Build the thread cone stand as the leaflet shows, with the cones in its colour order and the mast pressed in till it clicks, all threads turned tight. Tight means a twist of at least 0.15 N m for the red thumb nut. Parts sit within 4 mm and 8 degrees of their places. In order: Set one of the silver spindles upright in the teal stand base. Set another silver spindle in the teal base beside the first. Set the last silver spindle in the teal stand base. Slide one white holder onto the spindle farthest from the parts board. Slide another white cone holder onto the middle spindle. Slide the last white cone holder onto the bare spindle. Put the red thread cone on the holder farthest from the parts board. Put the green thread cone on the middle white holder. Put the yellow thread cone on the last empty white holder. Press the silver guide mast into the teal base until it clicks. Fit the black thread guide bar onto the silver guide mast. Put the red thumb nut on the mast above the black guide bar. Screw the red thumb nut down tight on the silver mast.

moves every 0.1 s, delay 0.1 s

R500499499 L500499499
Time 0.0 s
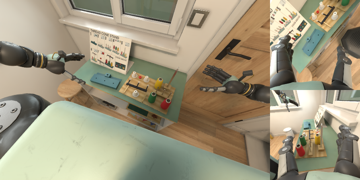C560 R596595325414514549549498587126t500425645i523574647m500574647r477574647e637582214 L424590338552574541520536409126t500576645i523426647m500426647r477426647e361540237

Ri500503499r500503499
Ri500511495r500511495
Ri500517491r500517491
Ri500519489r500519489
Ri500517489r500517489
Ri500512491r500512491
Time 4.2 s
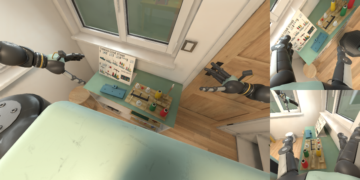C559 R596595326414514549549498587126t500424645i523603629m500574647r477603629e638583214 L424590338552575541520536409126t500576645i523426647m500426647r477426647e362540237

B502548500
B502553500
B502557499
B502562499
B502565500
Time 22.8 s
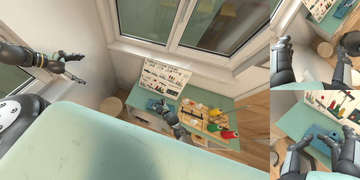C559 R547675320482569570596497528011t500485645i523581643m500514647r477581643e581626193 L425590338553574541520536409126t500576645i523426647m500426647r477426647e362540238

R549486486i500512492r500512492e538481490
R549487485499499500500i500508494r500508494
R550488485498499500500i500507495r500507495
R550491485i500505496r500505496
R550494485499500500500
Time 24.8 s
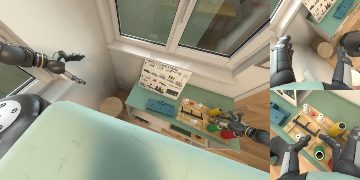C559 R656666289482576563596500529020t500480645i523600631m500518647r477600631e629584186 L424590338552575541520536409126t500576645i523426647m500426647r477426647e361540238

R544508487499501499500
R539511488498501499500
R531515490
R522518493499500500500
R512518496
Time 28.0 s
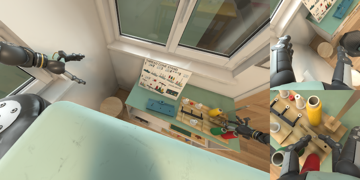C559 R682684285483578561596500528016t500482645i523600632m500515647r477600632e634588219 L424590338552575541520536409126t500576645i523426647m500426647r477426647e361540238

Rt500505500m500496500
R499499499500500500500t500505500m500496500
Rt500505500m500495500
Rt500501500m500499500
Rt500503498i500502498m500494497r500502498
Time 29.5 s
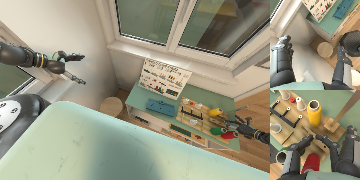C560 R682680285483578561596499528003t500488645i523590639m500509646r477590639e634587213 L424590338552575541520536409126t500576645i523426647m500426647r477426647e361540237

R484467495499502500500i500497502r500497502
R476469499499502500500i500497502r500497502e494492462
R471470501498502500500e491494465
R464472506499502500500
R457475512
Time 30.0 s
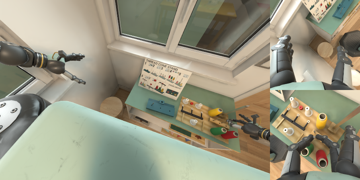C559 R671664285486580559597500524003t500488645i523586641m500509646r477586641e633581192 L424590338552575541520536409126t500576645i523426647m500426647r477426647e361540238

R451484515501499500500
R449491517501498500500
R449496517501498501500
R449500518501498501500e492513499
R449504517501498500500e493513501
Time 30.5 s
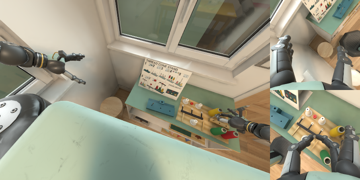C559 R645656293485579559597500524003t500488645i523586642m500509646r477586642e627586183 L425590338552575541520536409126t500576645i523426647m500426647r477426647e361540238

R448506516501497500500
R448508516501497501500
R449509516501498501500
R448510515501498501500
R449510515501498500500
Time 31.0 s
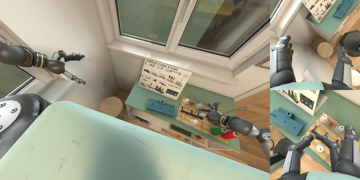C559 R617660303482578559596500528003t500488645i523586642m500509646r477586642e622595186 L425590338552575541520536409126t500576645i523426647m500426647r477426647e361540238

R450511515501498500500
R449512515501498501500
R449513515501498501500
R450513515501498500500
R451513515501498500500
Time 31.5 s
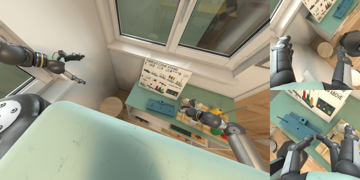C559 R589667311479577560595500532003t500488645i523586642m500509646r477586642e612609193 L425590338552575541520536409126t500576645i523426647m500426647r477426647e361540238

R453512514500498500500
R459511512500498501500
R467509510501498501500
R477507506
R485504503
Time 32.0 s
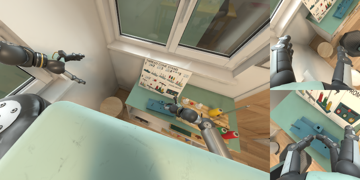C560 R565674319477577559593501536003t500488645i523586642m500509646r477586642e599621200 L425590338552575541520536409126t500576645i523426647m500426647r477426647e362540238

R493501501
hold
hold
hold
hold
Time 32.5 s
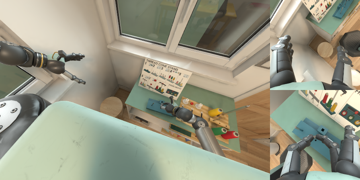C559 R561675320477577560593501536003t500488645i523586642m500509646r477586642e597623202 L425590338552575541520536409126t500576645i523426647m500426647r477426647e362540238

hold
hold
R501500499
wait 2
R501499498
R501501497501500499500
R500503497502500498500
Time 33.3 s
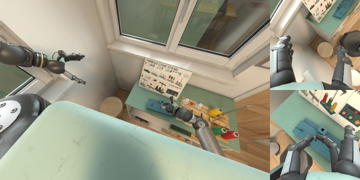C560 R561675320477577560593500536003t500488645i523586642m500509646r477586642e597622201 L425590338552575541520536409126t500576645i523426647m500426647r477426647e362540238

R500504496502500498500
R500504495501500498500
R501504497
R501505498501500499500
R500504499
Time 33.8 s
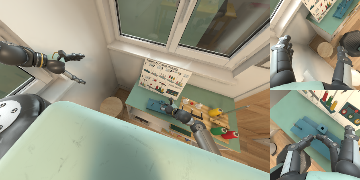C559 R561678319479576561593496536003t500488645i523586642m500509646r477586642e596622198 L425590338552575541520536409126t500576645i523426647m500426647r477426647e362540238

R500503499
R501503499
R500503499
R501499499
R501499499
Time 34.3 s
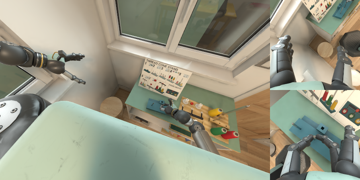C559 R561679319479576562593496536003t500488645i523586642m500509646r477586642e595622198 L425590338552574541520536409126t500576645i523426647m500426647r477426647e362540238

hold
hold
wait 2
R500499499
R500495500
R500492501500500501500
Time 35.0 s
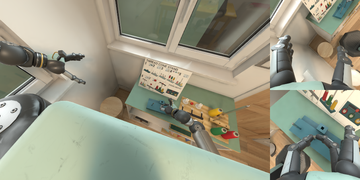C559 R561679319479576562593496536003t500488645i523586642m500509646r477586642e595622198 L425590338552574541520536409126t500576645i523426647m500426647r477426647e362540238

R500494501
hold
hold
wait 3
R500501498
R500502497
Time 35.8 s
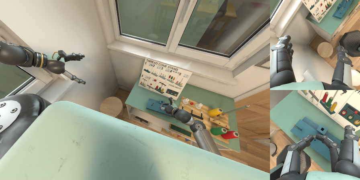C559 R561677320479576562593497536003t500488645i523586642m500509646r477586642e595623199 L425590338552575541520536409126t500576645i523426647m500426647r477426647e362540238

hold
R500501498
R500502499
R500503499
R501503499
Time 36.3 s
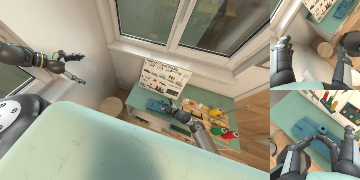C559 R560678319479576562593497536003t500488645i523586642m500509646r477586642e595623198 L425590338552574541520536409126t500576645i523426647m500426647r477426647e362540238

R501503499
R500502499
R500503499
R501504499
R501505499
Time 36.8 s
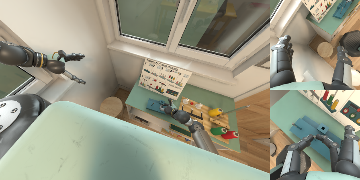C559 R560680319479576562593497536003t500488645i523586642m500509646r477586642e594623198 L425590338552575541520536409126t500576645i523426647m500426647r477426647e362540238

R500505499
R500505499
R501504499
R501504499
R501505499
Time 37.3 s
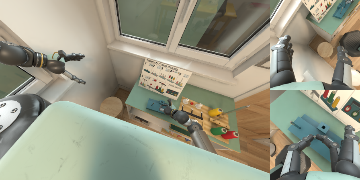C559 R560683319479576562593497536003t500488645i523586642m500509646r477586642e594623199 L425590338552575541520536409126t500576645i523426647m500426647r477426647e362540238

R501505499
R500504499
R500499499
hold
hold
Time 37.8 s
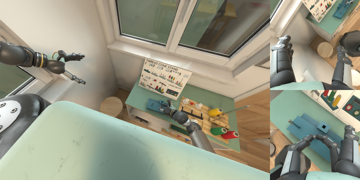C559 R560684319479576562593497536003t500488645i523586642m500509646r477586642e593623199 L425590338552574541520536409126t500576645i523426647m500426647r477426647e362540238

hold
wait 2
Rm500494498
Rt500502499m500498499
Rt500499500m500501500
R501498498
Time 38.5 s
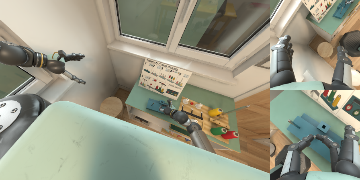C559 R560684319479576562593497536004t500488645i523586642m500509646r477586642e593623199 L425590338552574541520536409126t500576645i523426647m500426647r477426647e362540238

R503492494t500499500
R506487489t500499500m500500499
R515484485500502500500t500497500m500502500
R525483483500504500500t500493500i500505497m500507500r500505497
R535483481501506500500i500509493r500509493
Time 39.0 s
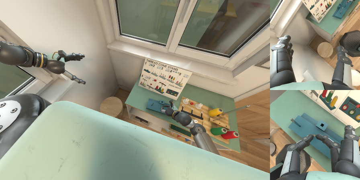C560 R564680315480576562594497535007t500486645i523586642m500511646r477586642e596621194 L425590338553574541520536409126t500576645i523426647m500426647r477426647e362540238

R542485480502508501500i500509494m500506500
R545486480502508501500t500498500r500505496
R546486480501508500500i500511491r500512490e519475477
R546485480501509500500i500508493e518474478
R546485480502509501500i500507494e514474478
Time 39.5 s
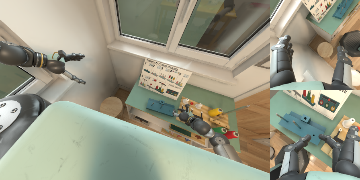C559 R589670304489574566598497520021t500480645i523598634m500518646r477595636e607606179 L425590338553574541520536409126t500576645i523426647m500426647r477426647e362540238

R545486481502508501500e510475479
R546486480501508500500i500504496e508476480
R547488481501509500500i500502498e505479482
R547491483502509500500e503482485
R548494484502508500500i500503497r500503497
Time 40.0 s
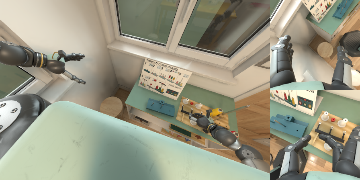C559 R612664295498573569600498505021t500480645i523601631m500518646r477601631e611596170 L425590338552574541520536409126t500576645i523426647m500426647r477426647e361540238

R549497485501508500500
R550501487501508500500
R550505490501508500500
R549510492501508500500e505500505
R548513494502507499500e507502509
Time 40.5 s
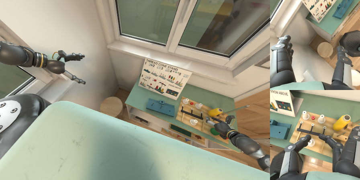C559 R639663288508571570599498490021t500480645i523600631m500518646r477600631e612591167 L425590338552574541520536409126t500576645i523426647m500426647r477426647e361540238

R546515496501506499500
R542517497501505500500
R534516499501505500500
R527513499501504500500
R519508499500503500500
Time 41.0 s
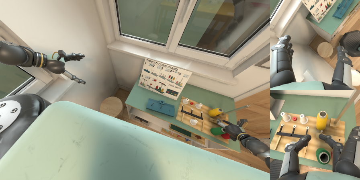C559 R663672286516569571598499479021t500480645i523600631m500518646r477600631e615594174 L424590338552575541520536409126t500576645i523426647m500426647r477426647e361540238

R512505499
R505502499
hold
hold
hold
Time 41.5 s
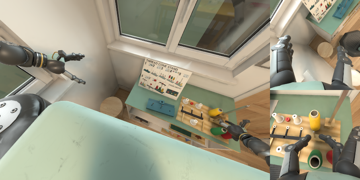C559 R669674286518569570597498477021t500480645i523600631m500518646r477600631e617596177 L425590338552575541520536409126t500576645i523426647m500426647r477426647e361540238

hold
hold
hold
R499500500
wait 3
R499504505
R499509510500500501500
R500512511
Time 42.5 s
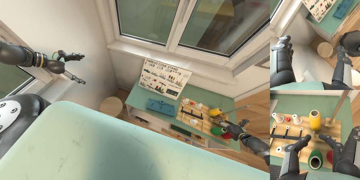C559 R669675287518569570597499477021t500480645i523600631m500518646r477600631e617596179 L425590338552575541520536409126t500576645i523426647m500426647r477426647e361540238

R500512510501500501500
R500510507
R500507505
hold
R500500500
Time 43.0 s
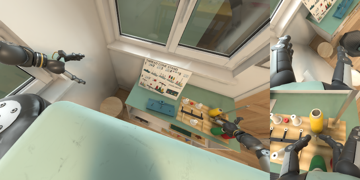C559 R669681292517569571597500477021t500480645i523600631m500518646r477600631e617601184 L424590338552575541520536409126t500576645i523426647m500426647r477426647e361540238

hold
hold
R501499498
hold
hold
R500500499
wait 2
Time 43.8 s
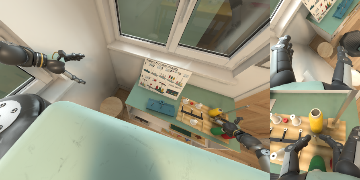C559 R670682292517569571597500477021t500480645i523600631m500518646r477600631e617601185 L425590338552575541520536409126t500576645i523426647m500426647r477426647e361540238

R500499499t500503499i500502498m500499500r500502498
Rt500506499m500496500
Rt500506500
Rm500495500
Rt500504500m500495500
Rt500505500m500495500
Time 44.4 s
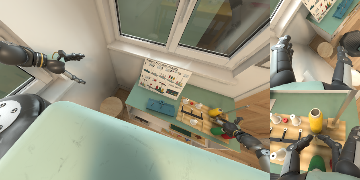C559 R670682291517569571597500477011t500485645i523600632m500514646r477600632e617601185 L425590338552575541520536409126t500576645i523426647m500426647r477426647e361540238

Rt500505500m500495500
Rt500505500m500495500
Rt500501499m500497499
Rt500504497i500501499m500492496r500501499
Rt500505497i500497503m500490495r500497503
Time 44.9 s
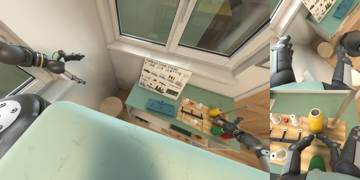C559 R670681291517569571597500477005t500488645i523600632m500511647r477600632e617601185 L425590338552575541520536409126t500576645i523426647m500426647r477426647e361540238

Rt500507497i500494505r500494504
Ri500494505r500494505
Ri500494504r500494504
R500497500t500506498i500496503r500493504
R499490500
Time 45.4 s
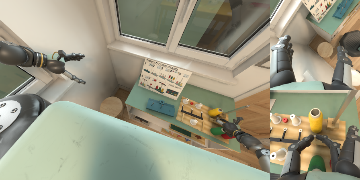C559 R670682291517569571597500477003t500489644i523592638m500510646r477592638e617601185 L425590338552575541520536409126t500576645i523426647m500426647r477426647e361540238

R497482500i500496503r500494504e504490492
R489477502500499500500i500498501r500493504
R479476505500498500500
R466482507500496500500r500497501
R456487510500495500500r500498501
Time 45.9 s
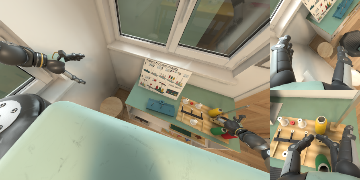C559 R663672293516569571598500478003t500489645i523586642m500510646r477582643e617597180 L424590338552575541520536409126t500576645i523426647m500426647r477426647e361540238

R452491511500494500500e493501492
R451493511501494500500e493502494
R451495512501494500500e492505496
R451497512500495500500e492508498
R450498512500494500500
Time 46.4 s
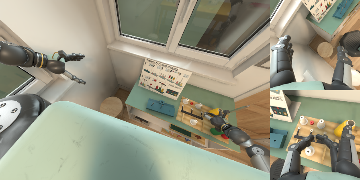C559 R637668300508569572599500489003t500489645i523585643m500510646r477581644e613598176 L425590338552575541520536409126t500576645i523426647m500426647r477426647e361540238

R451499511501494501500
R451500511501494501500
R450501511500494500500
R451502512500494500500e488514507
R451504512501495500500e487515508
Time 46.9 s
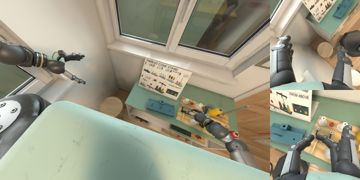C559 R609668306500569573600500500003t500489645i523585643m500510646r477581644e607605177 L425590338552575541520536409126t500576645i523426647m500426647r477426647e361540238

R453505511501495500500
R457506509500495500500
R463505508500495501500
R471505506500496501500
R481504504
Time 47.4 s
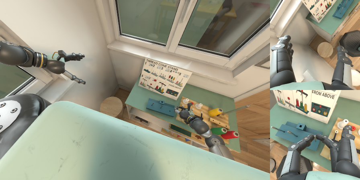C559 R586671312493568573600501509003t500489645i523585643m500510646r477581644e600613182 L425590338552575541520536409126t500576645i523426647m500426647r477426647e362540238

R488503503500499500500
R494501501
hold
hold
hold
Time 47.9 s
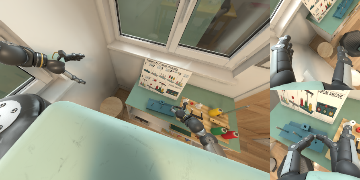C559 R581672313492568573599501510003t500489645i523585643m500510646r477581644e597616183 L425590338552574541520536409126t500576645i523426647m500426647r477426647e362540238

hold
hold
R501500499
hold
hold
R501499499
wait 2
R499503498501500498500
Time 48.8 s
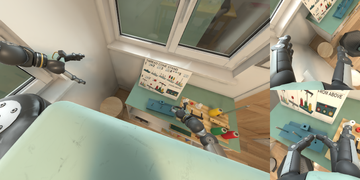C559 R581672313492568573599501510003t500489645i523585643m500510646r477581644e597616183 L425590338552574541520536409126t500576645i523426647m500426647r477426647e362540238

R497506497501500497500
R497505497
hold
hold
hold
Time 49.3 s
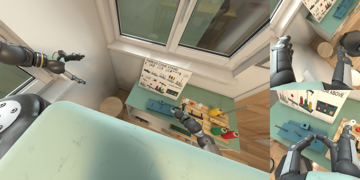C559 R580674312494568573599498511003t500489645i523585643m500510646r477581644e595617182 L425590338552574541520536409126t500576645i523426647m500426647r477426647e362540238

R501500498
R500502497
R500503497501500500500
R500503498
R500502499
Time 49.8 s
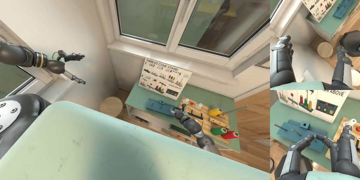C559 R580675312494568573599498510003t500489645i523585643m500510646r477581644e594616182 L425590338552574541520536409126t500576645i523426647m500426647r477426647e362540238

R500502500
R500503500
R500503499
R500503499
R500503499
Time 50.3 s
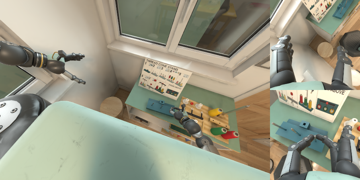C559 R580677312494567574599498511003t500489645i523585643m500510646r477581644e594617182 L425590338552574541520536409126t500576645i523426647m500426647r477426647e362540238

R501503499
R501504499
R500505500
R500505500
R501505499
